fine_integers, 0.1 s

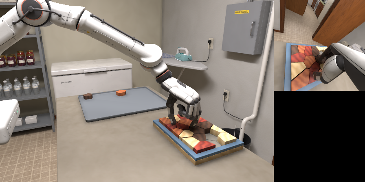R 826 -249 907, -1 -1 -100, 77 -64 0, 32, tips 21 29 176, 21 104 178, 9 62 105, -14 58 92, -30 55 83. Base. Camera 391 -847 1283, 35 88 -32, 93 -37 -2
82603,-24912,90737,28385,13398,-176,3216,2083,2939,17649,2140,10415,17783,884,6156,10458,-1415,5832,9175,-3000,5496,8259,0,0,0

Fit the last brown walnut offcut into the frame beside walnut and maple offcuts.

82537,-24884,91020,28384,13397,-176,3252,2097,2912,17651,2131,10377,17777,879,6179,10505,-1418,5782,9289,-3012,5491,8378,-5,8,0
